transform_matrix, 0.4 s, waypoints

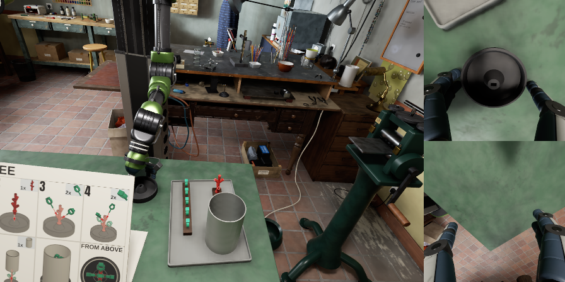R 700 -198 203, 1 0 -100, 95 -31 1, 126, tips 0 -75 146, 12 74 147, -12 74 147. L 541 325 26, -1 0 -100, 99 -12 -1, 114, tips 0 66 146, 12 -65 147, -12 -65 147. Base. Camera 1060 661 631, -82 -16 -56, -25 97 9
right matrix: 0.309 0.951 0.005 0.700 0.951 -0.309 -0.002 -0.198 0.000 0.006 -1.000 0.203; gripper: 0.126; thumb: 0.000 -0.075 0.146; index: 0.012 0.074 0.147; middle: -0.012 0.074 0.147
left matrix: 0.119 0.993 -0.005 0.541 0.993 -0.119 0.001 0.325 0.001 -0.006 -1.000 0.026; gripper: 0.114; thumb: 0.000 0.066 0.146; index: 0.012 -0.065 0.147; middle: -0.012 -0.065 0.147
base: 0.000 0.000 0.000

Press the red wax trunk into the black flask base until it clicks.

right matrix: 0.309 0.951 0.008 0.700 0.951 -0.309 -0.002 -0.199 0.000 0.008 -1.000 0.204
left matrix: 0.121 0.993 -0.005 0.541 0.993 -0.121 0.001 0.325 0.000 -0.005 -1.000 0.077; gripper: 0.126; thumb: 0.000 0.074 0.146; index: 0.012 -0.072 0.147; middle: -0.012 -0.072 0.147
